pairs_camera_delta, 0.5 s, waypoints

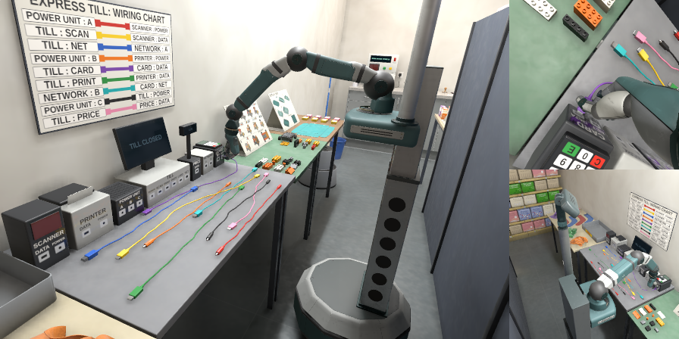R -153 -61 1526, -65 53 55, 58 81 -10, 0, tips 49 53 115, 21 49 122, 5 36 70. Base. Camera 1343, 5 -93 -36

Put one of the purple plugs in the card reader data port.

position x=-5 y=+0 z=+2 rotation rx=-1.1 ry=+1.5 rz=-4.6 thumb thumb_x=-10 thumb_y=+1 thumb_z=+2 index index_x=-1 index_y=-2 index_z=+0 middle middle_x=+0 middle_y=+0 middle_z=+0 | base forward=+0 left=+0 turn_left=+0.0
